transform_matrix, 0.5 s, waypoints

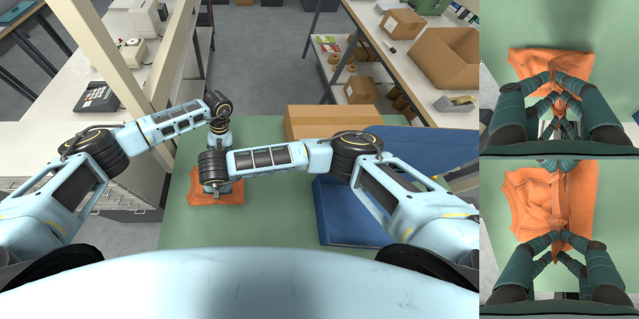R 336 67 125, 17 3 -99, 1 -100 -3, 0, tips 18 -7 132, 19 9 132, -19 3 130, -19 -15 130. L 460 68 124, -17 3 -98, 0 -100 -3, 1, tips 18 -1 130, 19 -18 129, -19 -7 132, -19 9 132. Base. Head 0 60. Camera 121 1 695, 50 0 -87, 0 -100 0
right matrix: 0.986 0.005 0.168 0.336 0.000 -1.000 0.032 0.067 0.168 -0.031 -0.985 0.125; gripper: 0.000; thumb: 0.018 -0.007 0.132; index: 0.019 0.009 0.132; middle: -0.019 0.003 0.130; ring: -0.019 -0.015 0.130
left matrix: 0.985 -0.004 -0.175 0.460 0.000 -1.000 0.027 0.068 -0.175 -0.027 -0.984 0.124; gripper: 0.001; thumb: 0.018 -0.001 0.130; index: 0.019 -0.018 0.129; middle: -0.019 -0.007 0.132; ring: -0.019 0.009 0.132
base: 0.000 0.000 0.000
head: 0.000 1.050

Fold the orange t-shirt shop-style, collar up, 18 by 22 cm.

right matrix: 0.985 -0.002 0.173 0.336 -0.018 -0.996 0.091 0.108 0.172 -0.093 -0.981 0.109; thumb: 0.018 0.008 0.125; index: 0.019 -0.012 0.121; middle: -0.019 -0.012 0.122; ring: -0.019 0.000 0.125
left matrix: 0.984 0.000 -0.176 0.459 0.013 -0.997 0.075 0.108 -0.176 -0.077 -0.981 0.109; gripper: 0.000; thumb: 0.018 -0.011 0.125; index: 0.019 -0.006 0.125; middle: -0.019 0.013 0.121; ring: -0.019 -0.011 0.122
head: -0.002 1.049
